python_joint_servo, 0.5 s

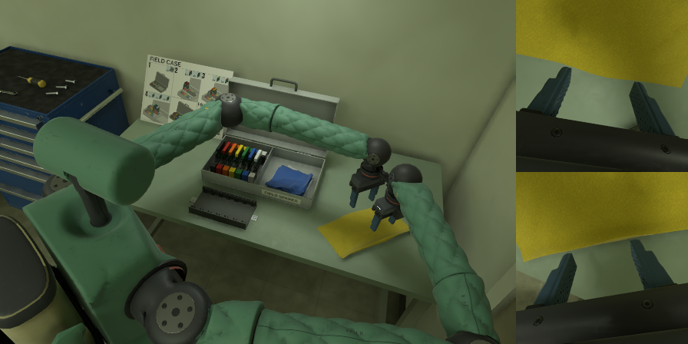R joints 103 60 -102 105 -83 85 155, 763 -365 944, 1 4 -100, 93 -35 0, 64. L joints 96 1 -93 74 98 -86 -38, 802 -262 945, -2 -4 -100, -93 36 0, 69. Torso joints 565. Base. Camera -61 -563 1835, 54 50 -68, 70 -71 3
right.servo_j([1.805, 1.043, -1.785, 1.835, -1.450, 1.491, 2.710])
right.gripper.move(0.064)
left.servo_j([1.673, 0.022, -1.622, 1.293, 1.705, -1.507, -0.669])
left.gripper.move(0.069)
torso.move(0.565)
base.move(0.000, 0.000, 0.000)

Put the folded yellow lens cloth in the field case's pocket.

right.servo_j([1.756, 1.051, -1.797, 1.848, -1.494, 1.442, 2.702])
right.gripper.move(0.088)
left.servo_j([1.635, 0.019, -1.648, 1.306, 1.674, -1.470, -0.637])
left.gripper.move(0.088)
